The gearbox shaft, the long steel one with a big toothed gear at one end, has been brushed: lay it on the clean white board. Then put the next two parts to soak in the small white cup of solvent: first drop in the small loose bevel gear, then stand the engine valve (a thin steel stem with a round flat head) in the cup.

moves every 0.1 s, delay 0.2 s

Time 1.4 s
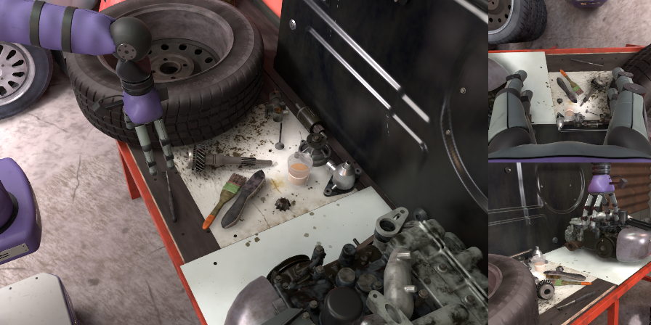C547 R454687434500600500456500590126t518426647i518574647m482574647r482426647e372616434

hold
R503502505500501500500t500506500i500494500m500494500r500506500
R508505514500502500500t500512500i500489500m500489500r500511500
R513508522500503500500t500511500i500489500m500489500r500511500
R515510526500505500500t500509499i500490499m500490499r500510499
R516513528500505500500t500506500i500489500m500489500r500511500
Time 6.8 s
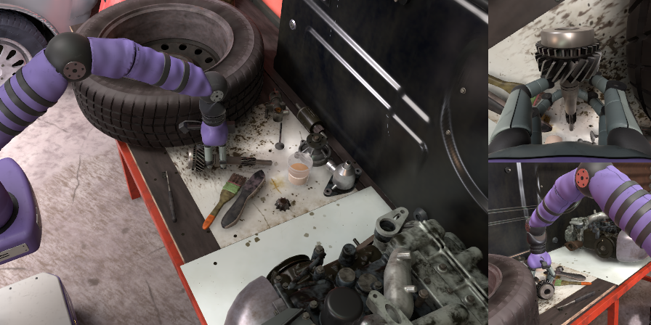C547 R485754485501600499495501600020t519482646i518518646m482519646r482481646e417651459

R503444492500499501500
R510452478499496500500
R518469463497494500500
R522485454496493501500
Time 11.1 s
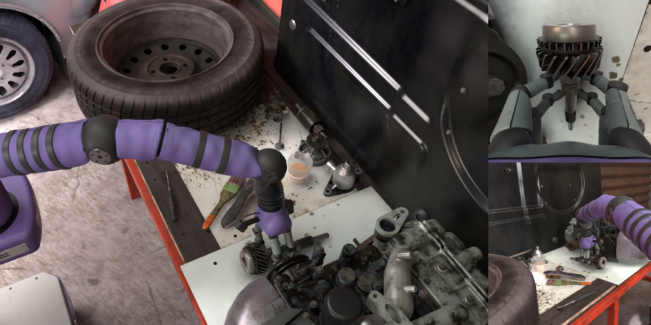C547 R522754411509598480454522586025t519480646i518522647m482519646r482482645e434677427

R496468507500500500500t500491500i500507499m500508499r500490500
R497463514501501498500t500485501i500513500m500515500r500484501
R499470526504505494500t500482501i500517500m500519501r500481501
R502481537508508491500i500513500m500515501r500485501
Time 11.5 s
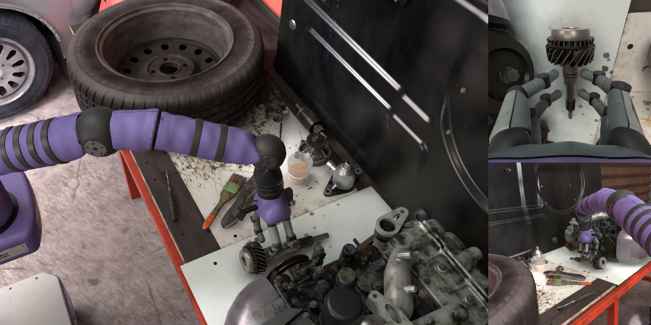C547 R521743413509598480455522586036t519474646i518526646m482524646r482476645e433673428

R504492542509509489500e488475515
R505497542509509488500e488478517
R505500542510510488500t499499500
R505501540510510488500
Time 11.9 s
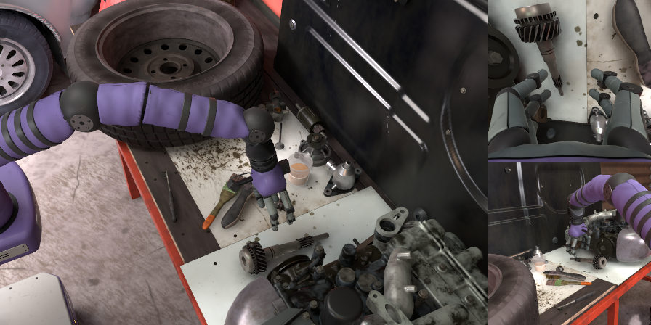C547 R522736430522597489468518593066t519459647i518541646m482541647r482459647e428661434

R504503534509509488500
R503507527508508489500
R502512518507507491500
R501514512506506492500
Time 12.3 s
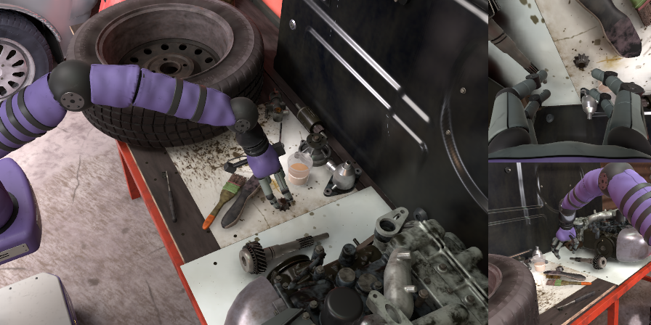C547 R525738447538592498485508599067t518458647i518541646m482542647r482458647e423653440

R500515506505504494500
R500513502504503495500
R500508500
hold
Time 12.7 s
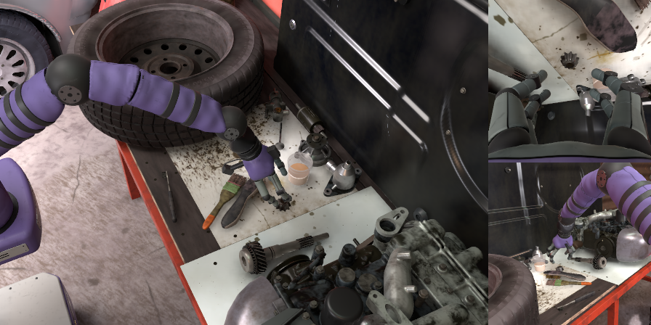C547 R526744451548588502494501600067t518458647i518541646m482542647r482458647e421652442

hold
R500500500
hold
hold
R500500500
R501501500
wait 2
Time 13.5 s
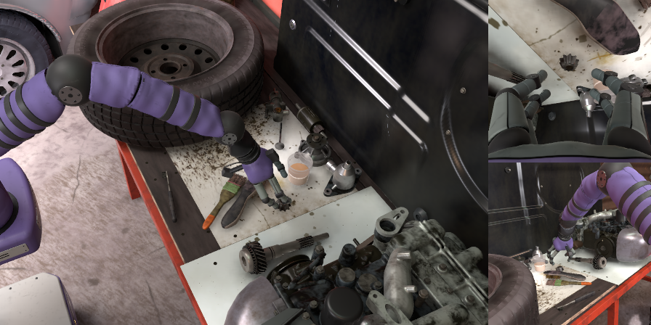C547 R526745451550587503495500600067t518458647i518541646m482542647r482458647e422652442

hold
R506509500t500505500i500495500m500496500r500504500
R511518500t500510500i500490500m500490500r500510500
R511520500t500512500i500488500m500488500r500512500
R509516500t500512500i500488500m500488500r500512500
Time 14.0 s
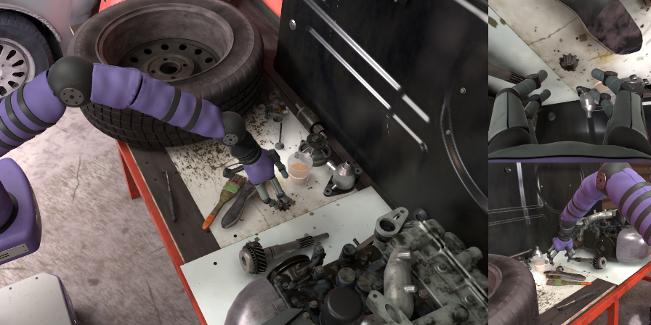C547 R527747451550587503495500600065t518460647i518541646m482541647r482459647e423654442

R507513500t500512500i500488500m500488500r500512500
R506510500t500512500i500488500m500487500r500512500
R503504501t500505500
Rt500503498i500495498m500496498r500504498
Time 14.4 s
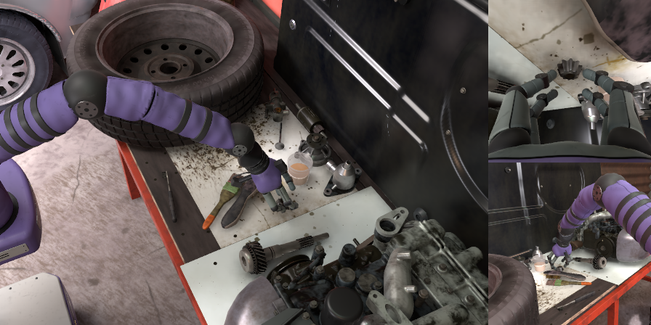C547 R531755451549587503495500600035t518475647i518526647m482527647r482473647e427661442

Rt500507496i500489496m500492496r500508496
Rt500512495i500485494m500489494r500511495
Rm500491496
Rt500513496i500484495m500493498r500507498
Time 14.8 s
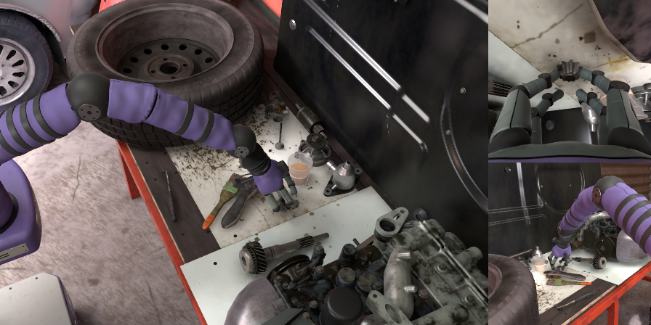C547 R532756452550587503495500600028t518478646i518522646m482517645r482483645e428663442

Rm500497500
Rr500502500
hold
hold
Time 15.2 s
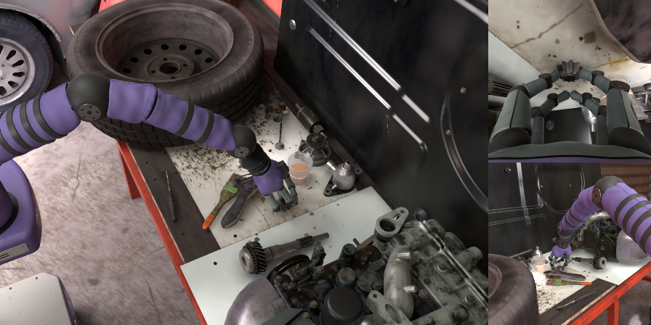C547 R532756452550587503494500600027t518479646i518522646m482507642r482493642e428663442

hold
R500490500
R500477500
R500463500
R501457502500499500500
R507460513
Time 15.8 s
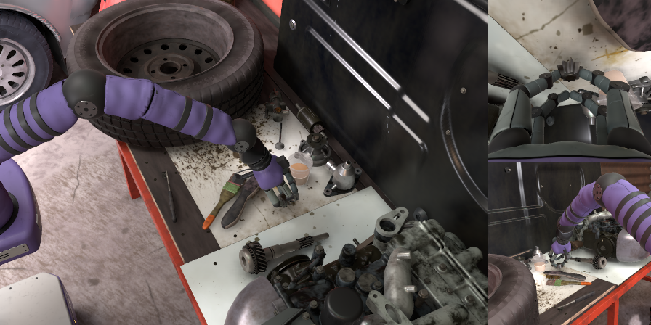C547 R532749452549587503494500600027t518480646i518522646m482507642r482493642e427660442

R513468525500499500500
R516483533500498500500
R517494534
R517500532
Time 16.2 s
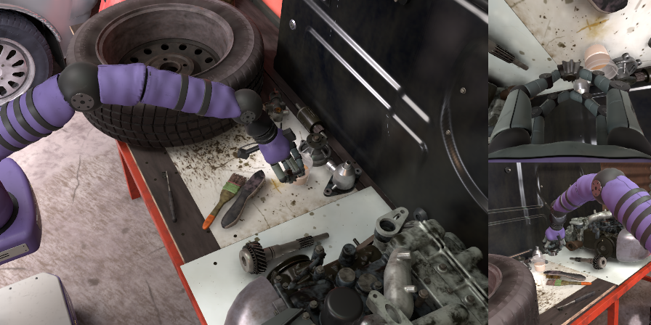C547 R536734459549587504493500600027t518480646i518522646m482507642r482493642e425658444

R514502527
R510506518
R506509512
R503506506500499500500
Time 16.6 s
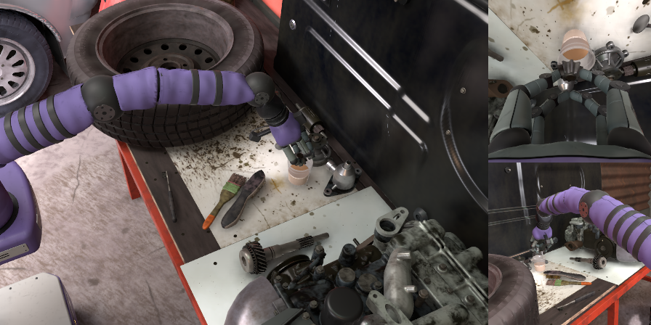C547 R542734471549587504492500600027t518480646i518522646m482507642r482493642e431672452

Rt501511497i500482494
hold
hold
Rt500511496i500484494r500500499
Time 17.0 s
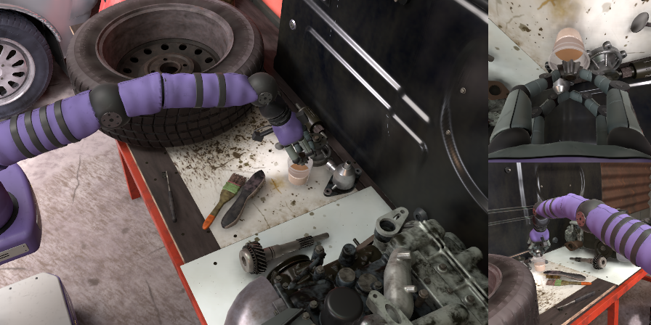C547 R544737475549587504491500600027t518479646i518522646m482507642r482493642e432678453

Rt500502500i500492499m500508504r500492504
Rt500483505i500511504m500529510r500471510
Rt500460503i500533504m500547509r500452509
Rt499457500i500550500m500547502r500453502
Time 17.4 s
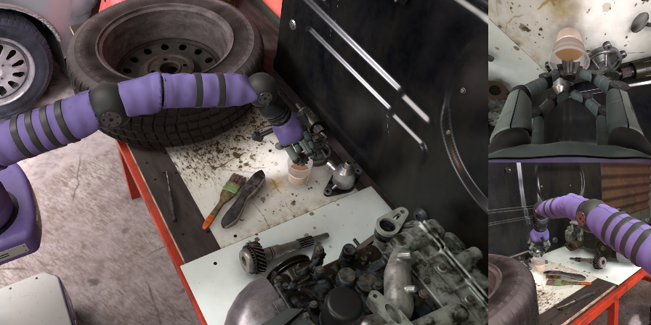C547 R544737474549587504491500600028t519478647i518521647m482512645r482488644e432678453

Rt499467495i500540496m500535495r500465495
Rm500524494r500477494
Rt500495498
Rt500498499i500503499
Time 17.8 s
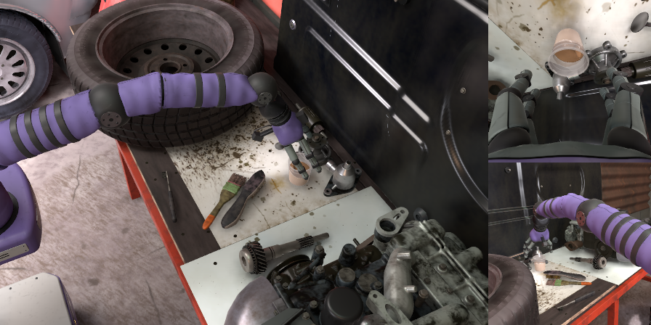C547 R544736474549587504491500600122t518431648i518569648m482564649r482436649e432678453

Rr500498500
R499499501501502500500t500508500i500496500m500495500r500505500
R496496503504506502500t500514500i500490500m500489500r500511500
R493492505507510504500i500488500m500488500r500512500
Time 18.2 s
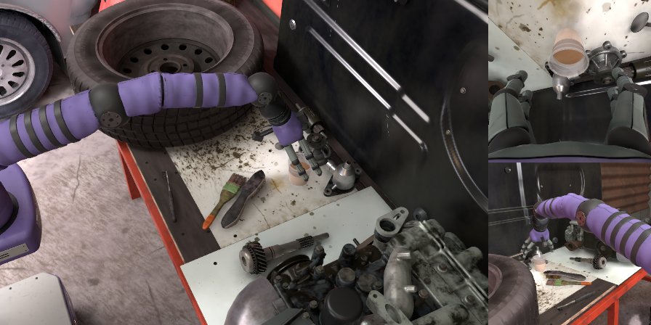C547 R544736474549587504492500600126t518427647i518573647m482574646r482426646e432678453

R492490507509512505500t500507500i500489500m500489500r500511500
R491490508509513506500t500504500i500489500m500489500r500511500
R491492508509514506500t500504500i500489500m500489500r500512500
R491495508510514506500t500504500i500489500m500489500r500511500
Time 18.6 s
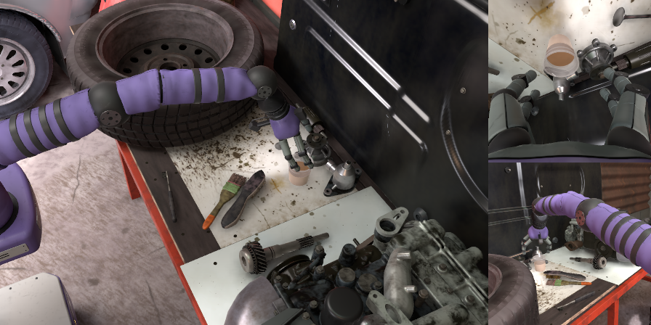C547 R541733477545589507508489599101t518442647i518559647m482559647r482441647e432677454

R491498510510514506500t500506500i500489498m500489497r500512497
R491501511510514506500t500507499i500489493m500488492r500512491
R491503512510514506500t500508500i500488488m500487487r500513486
R491502511510514506500t500509496i500488486m500488487r500511487
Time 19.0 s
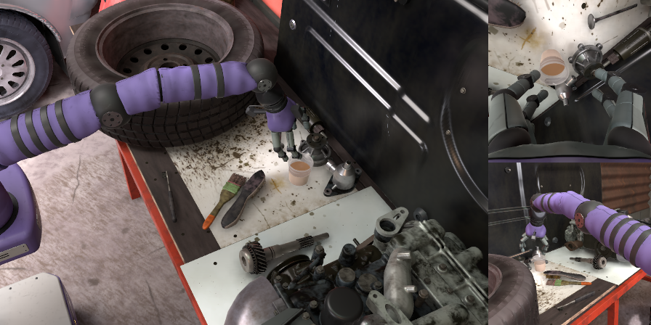C547 R537732482538592511530476592080t518449647i518545646m482544645r482457645e432679455

R491503512510514506500t500509493i500491491m500496494r500503494
R491502512509514506500t500509489i500497495m500497496r500503497
R491502512509514506500t500511488i500498499m500498499
R491503511510514506500t500508496i500499499m500498498r500503498
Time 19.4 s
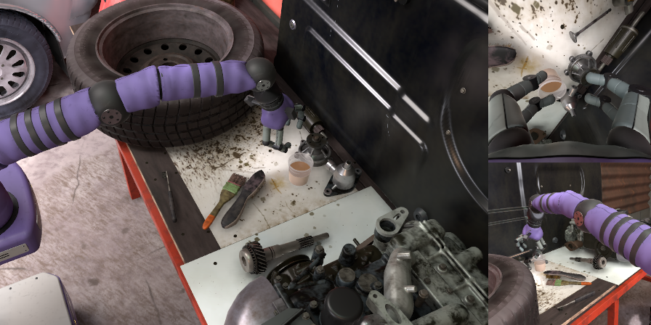C547 R533733487533593517552467578053t518461641i518530631m482531632r482469632e432678455

R491502512510514506500t500497502i500499500m500499500r500501500
R491503512510514506500t500498499
R491503512510514506500t500502495
R491502511510514505500t500504496
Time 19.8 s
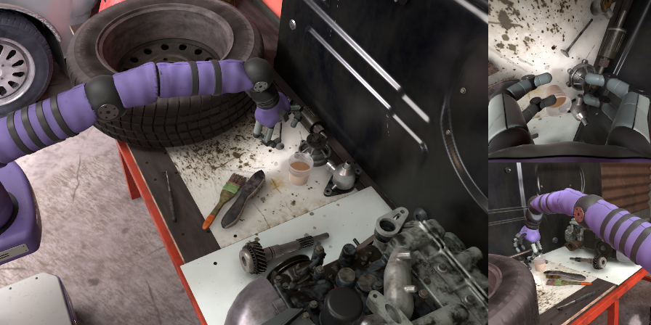C547 R529734493529593524571462559047t518466636i518529630m482529631r482471630e431675456

R492503512510513506500t500503499i500495498m500495498r500505498
R493504512510513506500t500499500i500501500m500499500r500501500
R495507510509514506500t500501499i500501500m500501500r500499500
R498507509509514506500i500502501r500498501
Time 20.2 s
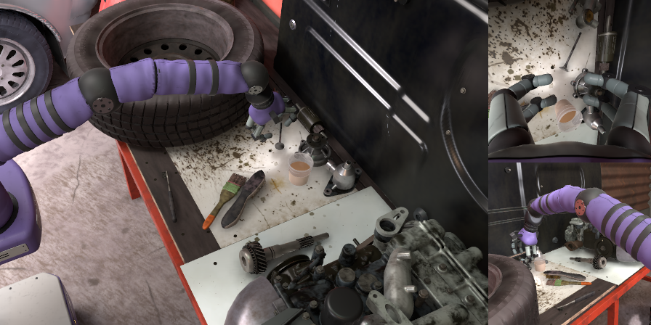C547 R525736499527591533585462537041t518470631i518527630m482527630r482473630e429670456

R501510508510514506500
R503512507510514506500t500501500
R503512507510514505500
R504512507510514505500
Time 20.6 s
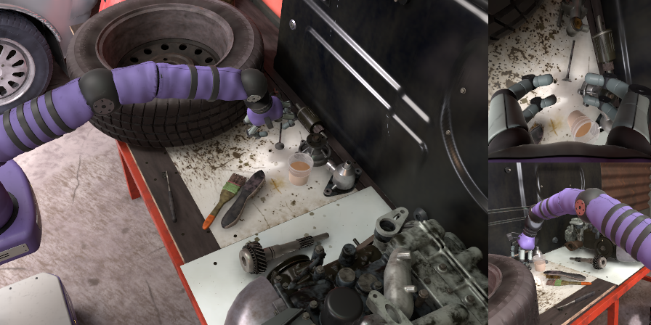C547 R525740503527588540594466511042t518470630i518529630m482529630r482471631e429670455

R504511506509513505500
R504511506508511505500
R503509506507510504500
R503506504506508503500
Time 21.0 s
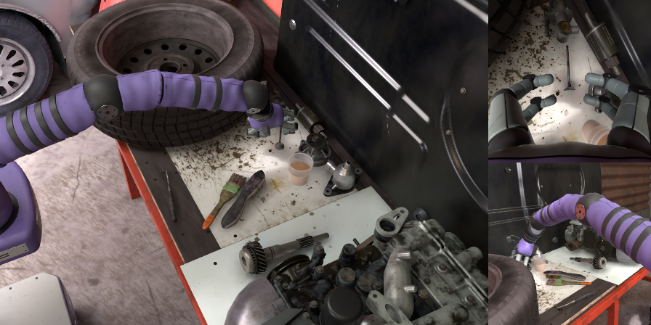C547 R527745506529584546596474487042t518471630i518529631m482529630r482471631e430673455

R502505503504506502500
R501504502503505502500
R500502502
hold
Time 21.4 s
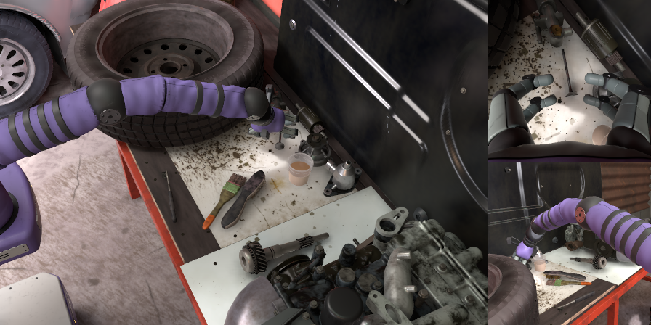C547 R528748508530581549595480474042t518471630i518529631m482529630r482471631e431676454

hold
hold
R503509506t500505500i500496500m500496500r500504500
R507518511i500495500m500495500r500505500
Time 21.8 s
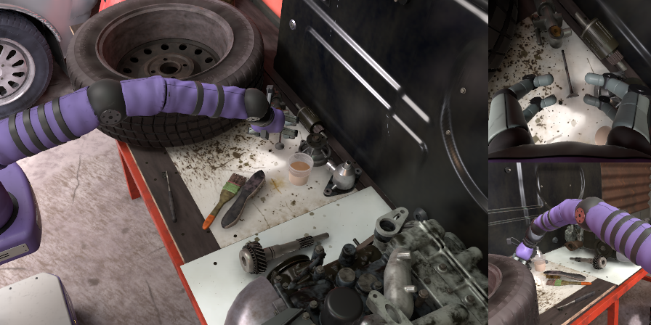C547 R528748508530581550594481473042t518471630i518529631m482529630r482471631e432676454

R508521512t500504500i500495500m500495500r500505500
R506516510t500502500i500495500m500495500r500505500
R505512508t500502500i500495500m500495500r500505500
R504509506t500502500i500495500m500495500r500505500
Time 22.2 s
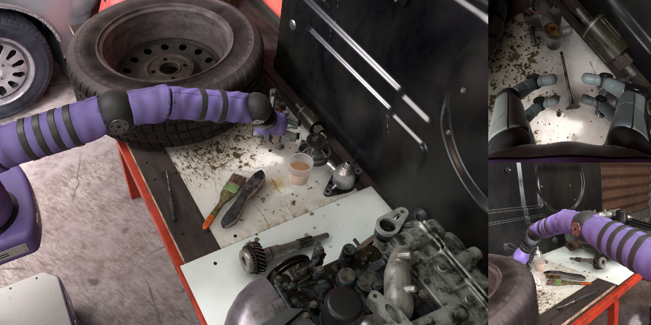C547 R531756512530581550594481473032t518476630i518524630m482524630r482476631e433686457

R502505503t500503500i500495500m500495500r500505500
Rt500503500i500495500m500495500r500505500
Rt500504500i500495500m500495500r500504500
Rt500504500i500495500m500495500r500505500
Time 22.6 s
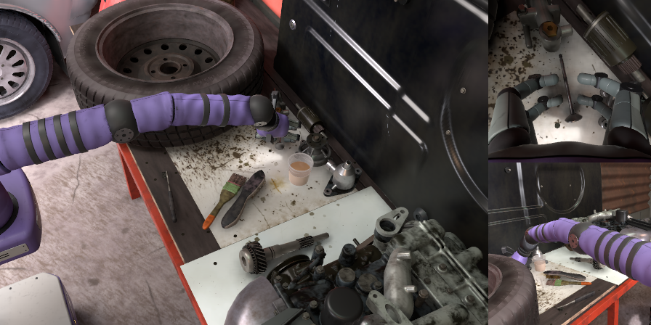C547 R532759515530581550594481473023t518479631i518518630m482518630r482482630e434694459

Rt500504500i500495500m500495500r500504500
Rt500504500i500495500m500495500r500504500
Rt500504500i500495500m500495500r500504500
Rt500504500i500495500m500495500r500504500
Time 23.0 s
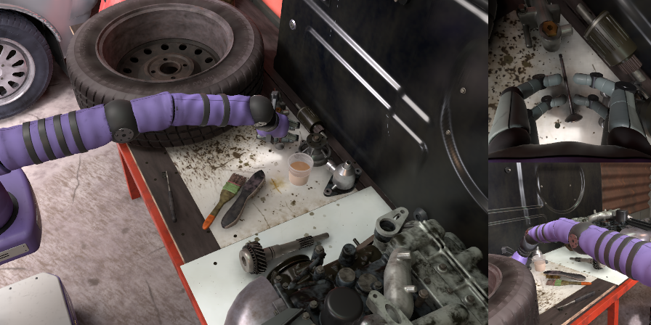C547 R532759514530581550594481473012t518484631i518512631m482512630r482488630e434694459

Rt500505500i500495500m500499500r500502500
Rt500505500i500496500m500501500r500499500
Rt500505500
Rt500505500
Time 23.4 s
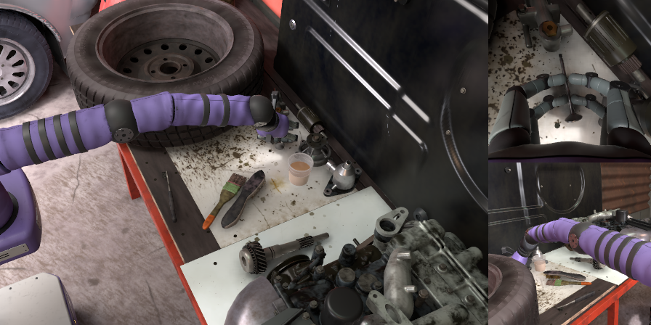C547 R532759514530581550594481473001t518489631i518506631m482510631r482490631e434694459

Rt500502500m500499500r500501500
Rt500501498i500496497m500496498r500504498
hold
Rt500502498i500495497m500496498r500504498
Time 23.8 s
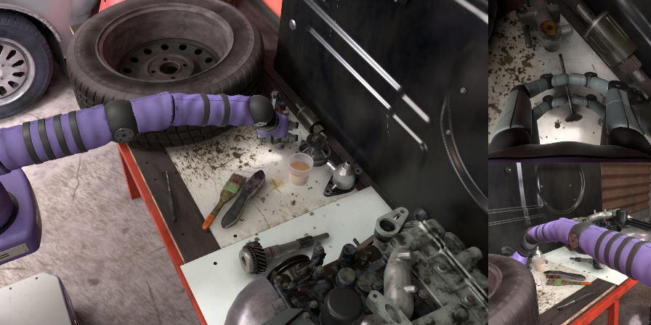C547 R532759514530581550594481473000t518493631i518506631m482510631r482489631e434694459

hold
R498497498500501500500i500496499
R492492493500502500500r500503499
R485488486500504500500
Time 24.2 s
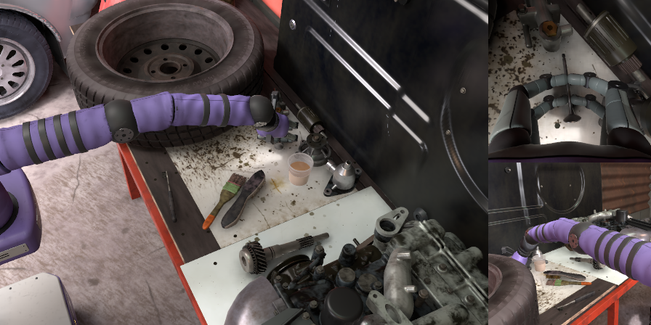C547 R532759514530581550594481473000t518492630i518505630m482509630r482490630e434694459

R477491479500505500500i500496498
R471496475500506500500t500502499i500497498e485446486
R469499474500506500500
R470500475499505501500t500501499
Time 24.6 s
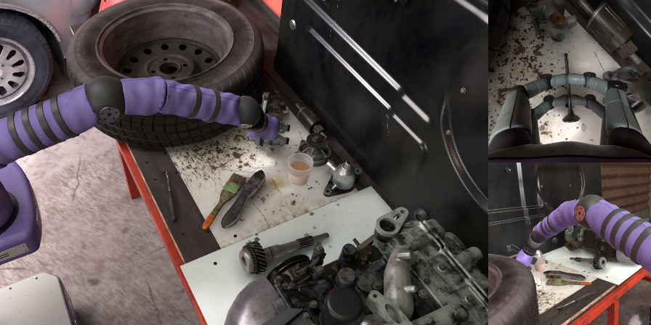C547 R524755507534581548592481467000t518492631i518504631m482509630r482490630e431675455

R474503478499505501500
R479505483500504501500
R486508489500503501500
R492509493500502500500
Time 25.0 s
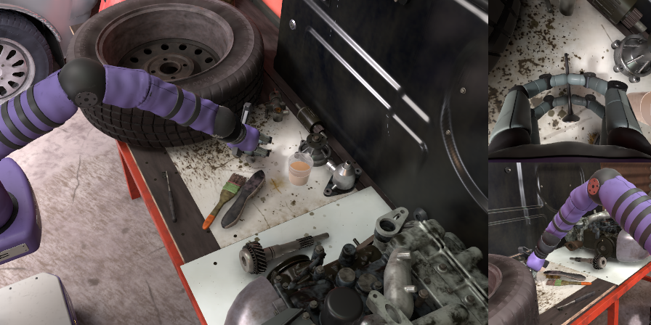C547 R512756497538581545589481459000t518492631i518504630m482509630r482490630e425658447

R496505497500501500500
Ri500498498
hold
hold
